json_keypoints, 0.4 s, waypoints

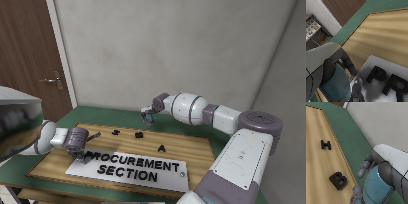R 800 -199 120, 0 1 -100, 82 57 0, 9, tips 24 37 134, 26 79 136, 9 54 93. L 582 175 34, 0 0 -100, -61 -79 0, 11, tips 24 -36 133, 26 -80 135, 9 -55 92. Base. Camera 28 -204 689, 89 -4 -46, -2 -100 5
{"right": {"points": [799.5, -199.4, 239.9, 787.7, -206.9, 119.9, 811.6, -190.4, 120.0], "thumb": [23.8, 37.3, 133.6], "index": [26.0, 79.1, 135.7], "middle": [8.6, 54.5, 92.9]}, "left": {"points": [581.9, 174.8, 153.6, 572.4, 162.2, 33.6, 591.5, 186.8, 33.6], "thumb": [23.9, -35.9, 133.1], "index": [26.3, -80.3, 135.3], "middle": [8.8, -54.6, 92.3]}, "base": [0.0, 0.0, 0.000]}

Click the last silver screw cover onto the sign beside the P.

{"right": {"points": [799.4, -199.6, 239.8, 787.6, -207.1, 119.7, 811.4, -190.6, 119.8], "thumb": [23.9, 36.7, 133.7], "index": [25.8, 79.0, 135.6], "middle": [8.6, 54.5, 93.0]}, "left": {"points": [582.1, 175.0, 159.1, 572.6, 162.6, 39.2, 591.5, 187.0, 39.1], "thumb": [23.7, -36.0, 133.0], "index": [26.3, -80.4, 134.6], "middle": [8.9, -54.5, 92.6]}, "base": [0.0, -0.1, 0.000]}
